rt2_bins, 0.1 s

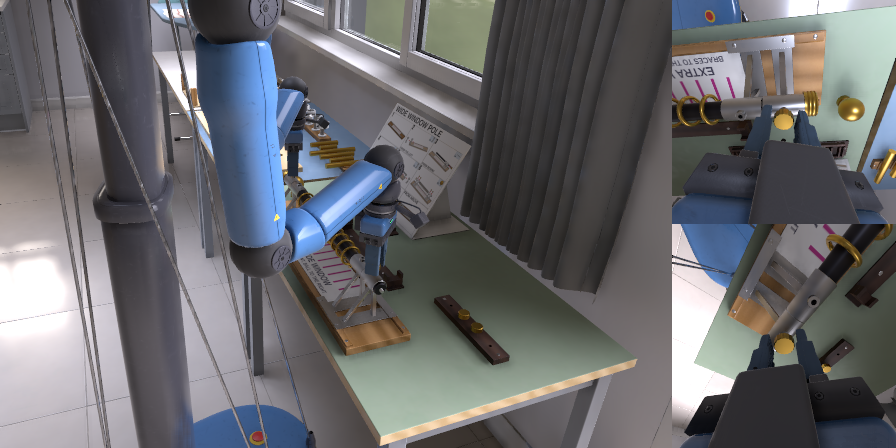R 338 22 153, 0 1 -100, 47 88 1, 31. L 192 538 154, 0 0 -100, 0 100 0, 32. Base. Camera 112 -982 781, 12 88 -46, 99 -12 4

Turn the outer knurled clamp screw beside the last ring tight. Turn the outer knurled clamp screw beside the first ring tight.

0 128 128 128 128 128 128 205 128 128 128 128 128 128 207 128 128 128
